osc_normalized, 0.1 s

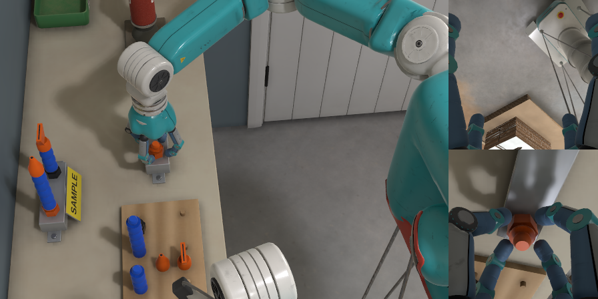R 447 -437 901, 0 0 -100, -81 59 0, 34, tips 0 -23 123, 23 0 123, 0 24 123, -23 0 123. L 415 61 1108, 0 0 -100, 0 -100 0, 126, tips 0 73 123, 73 0 123, 0 -73 123, -73 0 123. Base. Camera 517 348 1965, -14 -57 -81, -97 25 0

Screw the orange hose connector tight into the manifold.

[-0.003, -0.002, 0.001, -0.001, 0.002, 0.339, 0.46, 0.000, 0.000, 0.000, 0.000, 0.000, 0.000, 0.000, 0.000, 0.000, 0.000, 0.000, 0.000, 0.000, 0.000, 0.000, 0.000, 0.000, 0.000, -1.00, 0.000, 0.000, 0.000, 0.000, 0.000, 0.000, 0.000, 0.000, 0.000, 0.000, 0.000, 0.000, 0.000, 0.000, 0.000]
